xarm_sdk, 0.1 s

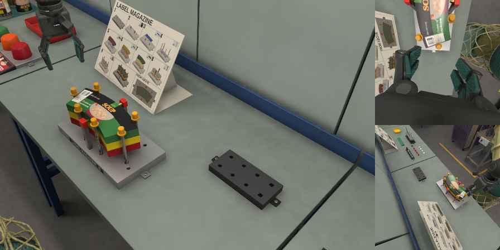R 534 23 265, 0 -1 -100, -100 8 0, 80. Base. Camera 340 -927 784, 42 63 -65, 83 -55 1
arm.set_servo_cartesian([534.4, 22.7, 265.0, -179.9, -0.3, -94.6])
arm.set_gripper_position(604)
base.move(0.0, 0.0, 0.0)

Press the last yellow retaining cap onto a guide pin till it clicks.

arm.set_servo_cartesian([534.9, 22.9, 275.9, -180.1, -0.4, -94.6])
base.move(0.0, 0.1, 0.0)
